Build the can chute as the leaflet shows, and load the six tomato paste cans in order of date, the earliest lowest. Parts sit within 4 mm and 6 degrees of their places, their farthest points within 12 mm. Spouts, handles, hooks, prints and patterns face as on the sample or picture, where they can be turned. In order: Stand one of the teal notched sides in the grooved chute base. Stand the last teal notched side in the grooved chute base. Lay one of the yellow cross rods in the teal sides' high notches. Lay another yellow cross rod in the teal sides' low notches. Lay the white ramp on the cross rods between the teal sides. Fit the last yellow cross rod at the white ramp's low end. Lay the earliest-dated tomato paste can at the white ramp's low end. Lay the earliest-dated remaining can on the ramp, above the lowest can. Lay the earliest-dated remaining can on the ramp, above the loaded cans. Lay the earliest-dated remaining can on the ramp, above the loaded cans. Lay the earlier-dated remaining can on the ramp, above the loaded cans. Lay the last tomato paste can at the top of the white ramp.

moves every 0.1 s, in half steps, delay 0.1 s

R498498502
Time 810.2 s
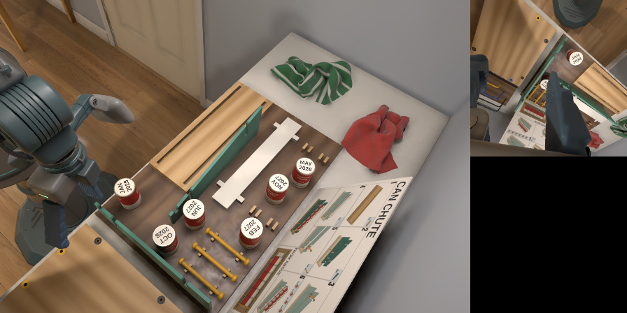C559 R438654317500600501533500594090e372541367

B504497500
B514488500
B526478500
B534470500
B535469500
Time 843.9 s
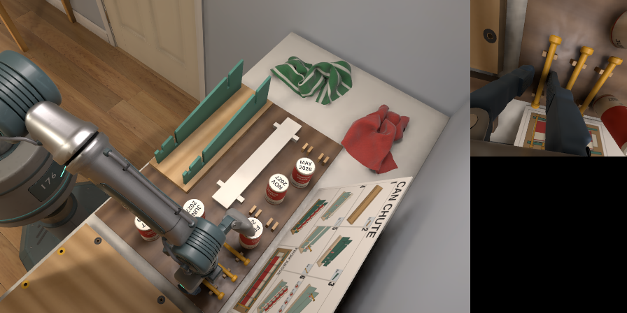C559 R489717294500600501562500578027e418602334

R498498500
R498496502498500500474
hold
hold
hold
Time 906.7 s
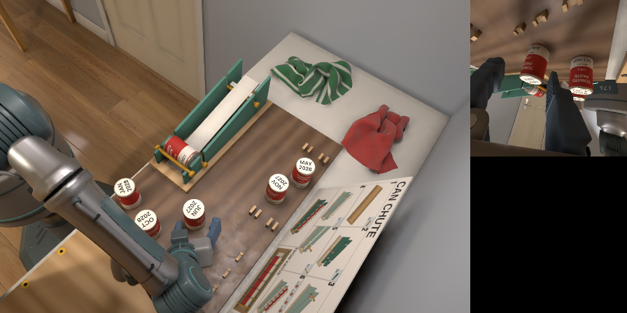C559 R476697318488571569401500483072e415607324

R494520527
R493532539502500500500
R492540547
R492540546
R495532539500500498500
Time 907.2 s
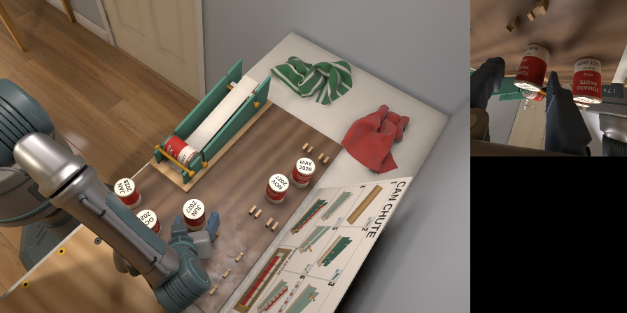C559 R475705326488570570401500483072e417606327

R500522528
R504510518
R505504509
hold
hold
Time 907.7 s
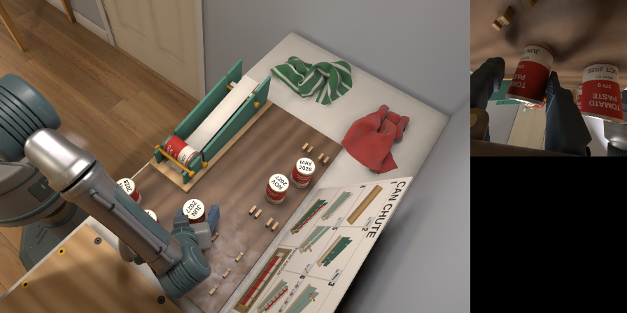C559 R476709331489571570401501484072e418607328

hold
R498496502500500500460
R498496502500500500460
R498498502500500500460
R498498502500500500460
R498498502500500500490
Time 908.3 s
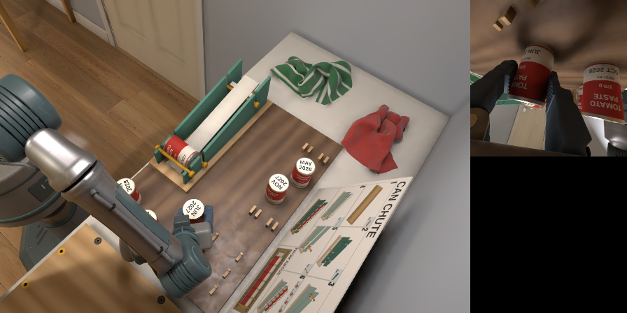C559 R476709331489570570401500484054e418607328

R498498502500500500490
R498498502500500500490
hold
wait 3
R498492502
R498484502
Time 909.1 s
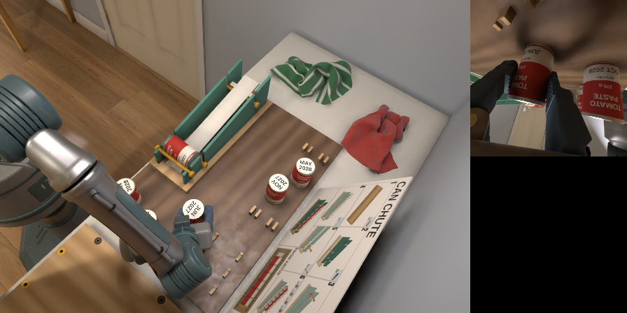C559 R476709331489570570401500484054e418607328

R498460502
R498436502
R498418502
R499416504496498501500
R497432508489496506500
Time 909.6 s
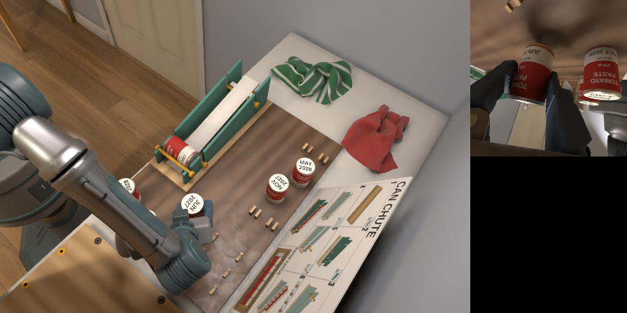C559 R475694331488571569401500483054e414599331

R498452514477494511500
R495474521460492516500
R496488527446490520500
R494494533434488517500
R495496535429486514500
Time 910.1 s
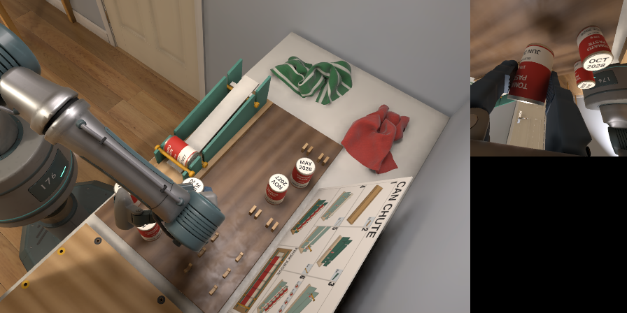C559 R475688335475586544404482480054e414588347

R497492535428482508500
R498492533430480502500
R501492534433478495500
R501492534438476488500
R501490536443474484500
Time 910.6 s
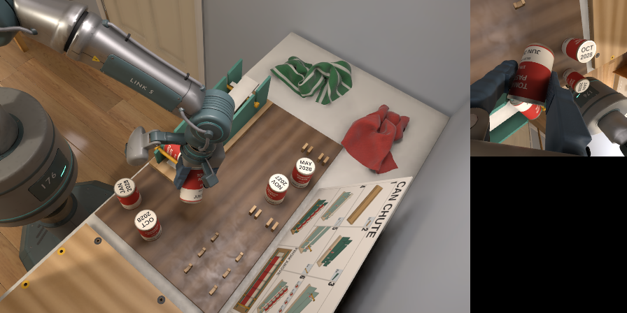C559 R475687344473593477407468481054e410578370

R501490536449472479500
R503490538454468476500
R505490538462466473500
R506488540470464472500
R506488542478464471500
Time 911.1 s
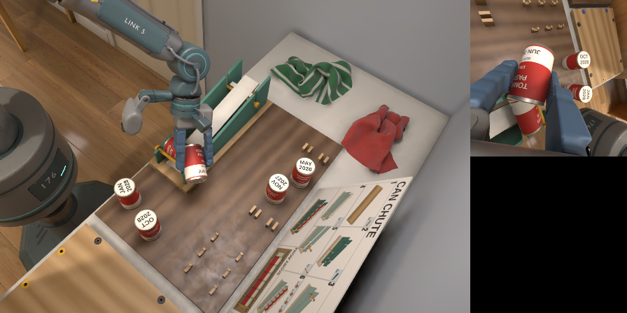C559 R476686353500581442408477468053e401571385

R506488544486464470500
R506490546492464471500
R504492546498464472500
R505492548504466473500
R503490548511468476500
